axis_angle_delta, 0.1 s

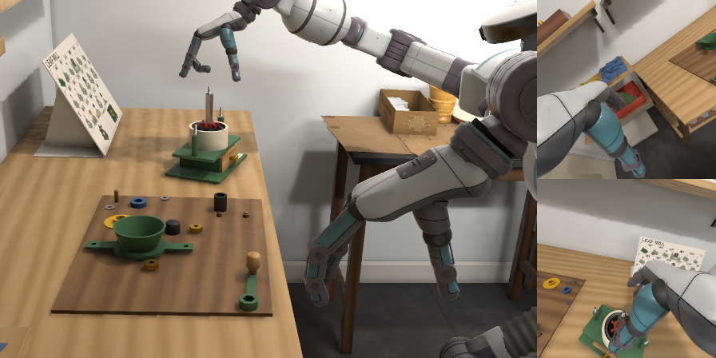R 783 -499 259, 5 33 -94, 99 -16 0, 88, tips 21 -11 153, 28 126 155, 7 70 134. L 546 602 289, 0 0 -100, -100 0 0, 119, tips 21 13 152, 30 -130 154, 6 -130 154. Base. Camera 714 1248 665, -5 -93 -37, -100 4 5

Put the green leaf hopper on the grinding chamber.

right position: 0.0 0.0 0.0; gripper: 11.9; thumb: 0.0 -0.2 -0.1; index: 0.5 0.4 0.0; middle: 0.2 5.1 2.0
left position: 0.0 0.0 0.0
base: 0.0 0.0 0.0
